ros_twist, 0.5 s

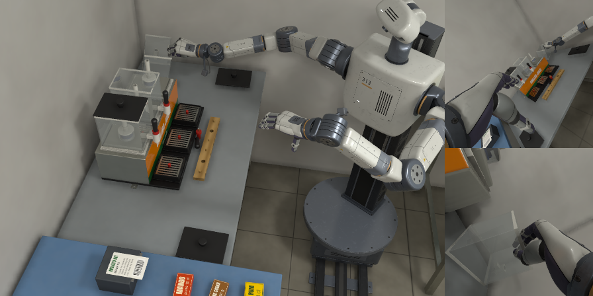R 262 -940 174, 9 -82 -56, 67 -37 65, 0, tips 13 39 124, 22 53 124, 3 54 126, -10 43 56, -22 42 51. L 573 -89 458, 0 -36 -93, 0 93 -36, 96, tips 15 12 123, 21 -106 124, 4 -106 125, -13 -107 122, -28 -104 102. Base. Camera 1476 496 1527, -50 -46 -73, -68 73 1

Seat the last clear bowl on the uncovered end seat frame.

right_twist: {linear: {x: 0.013, y: 0.062, z: 0.003}, angular: {x: 0.04, y: -0.05, z: -0.50}}
right_gripper: {position: 0.000}
right_thumb: {thumb_x: 0.000, thumb_y: 0.000, thumb_z: 0.000}
right_index: {index_x: 0.000, index_y: 0.000, index_z: 0.000}
right_middle: {middle_x: 0.000, middle_y: 0.000, middle_z: 0.000}
right_ring: {ring_x: 0.000, ring_y: 0.000, ring_z: 0.000}
right_little: {little_x: 0.000, little_y: 0.000, little_z: 0.000}
left_twist: {linear: {x: 0.000, y: 0.000, z: 0.000}, angular: {x: 0.00, y: 0.00, z: 0.00}}
left_gripper: {position: 0.096}
left_thumb: {thumb_x: 0.000, thumb_y: 0.000, thumb_z: 0.000}
left_index: {index_x: 0.000, index_y: 0.000, index_z: 0.000}
left_middle: {middle_x: 0.000, middle_y: 0.000, middle_z: 0.000}
left_ring: {ring_x: 0.000, ring_y: 0.000, ring_z: 0.000}
left_little: {little_x: 0.000, little_y: 0.000, little_z: 0.000}
cmd_vel: {linear: {x: 0.000, y: 0.000}, angular: {z: 0.000}}
